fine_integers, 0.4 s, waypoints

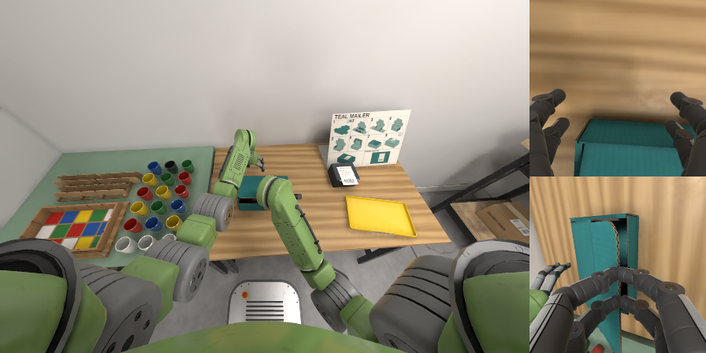R 437 -26 206, 44 0 -90, -90 0 -44, 0, tips 19 -4 146, 18 5 146, -18 8 146, -18 -4 146. L 674 78 94, 24 0 -97, 6 -100 1, 116, tips 18 66 147, 18 -66 147, -18 -66 147, -18 65 147. Base. Head 0 54. Camera 107 0 811, 58 0 -81, 0 -100 0
43723,-2617,20616,-19619,19729,-4630,0,1850,-433,14638,1842,548,14578,-1842,772,14612,-1842,-398,14587,67427,7768,9448,31142,907,3742,11551,1831,6583,14668,1842,-6568,14695,-1842,-6562,14722,-1842,6537,14687,0,0,0,16,9495

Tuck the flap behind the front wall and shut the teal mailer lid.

43675,-2576,20592,-19619,19725,-4624,0,1851,139,14377,1842,-274,14248,-1842,-46,14278,-1842,490,14257,66444,3337,8680,31233,-37,3813,11567,1833,6516,14663,1842,-6588,14693,-1842,-6587,14717,-1842,6576,14682,-42,9,1,165,9476
